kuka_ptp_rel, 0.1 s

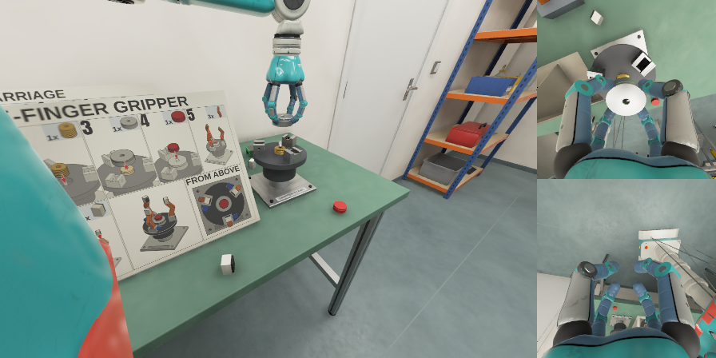R joints 88 82 -72 115 -73 91 101, 399 -325 322, 0 0 -100, -67 75 0, 33, tips 0 -23 123, 23 0 123, 0 23 123, -23 0 123. L joints 73 67 -72 89 -88 84 47, 502 361 201, 0 1 -100, 98 18 0, 47, tips 0 30 123, 30 0 123, 0 -30 123, -30 0 123. Torso joints 573. Base. Head 44 33. Camera 141 62 318, 60 58 -55, 70 -72 0

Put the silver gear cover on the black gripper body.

R: PTP_REL {A1 -0.01, A2 0.05, A3 0.01, A4 0.03, A5 0.01, A6 -0.01, A7 -0.02}
R: GRIP(32.7)
L: PTP_REL {A1 -0.57, A2 0.17, A3 -0.12, A4 0.69, A5 -0.16, A6 -0.53, A7 1.35}
L: GRIP(32.2)
